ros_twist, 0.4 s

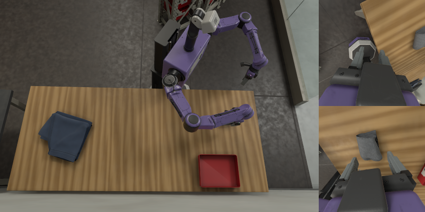R 536 -158 908, -5 7 -100, 57 -82 -9, 88. L 492 165 880, 0 -34 -94, -1 -94 34, 45. Base. Camera 269 -783 2274, -14 30 -94, 85 53 4

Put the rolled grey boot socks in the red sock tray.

right_twist: {linear: {x: -0.017, y: 0.021, z: 0.000}, angular: {x: -0.12, y: -0.07, z: 0.00}}
right_gripper: {position: 0.088}
left_twist: {linear: {x: 0.000, y: 0.000, z: 0.000}, angular: {x: 0.00, y: 0.00, z: 0.00}}
left_gripper: {position: 0.045}
cmd_vel: {linear: {x: 0.000, y: 0.000}, angular: {z: 0.000}}
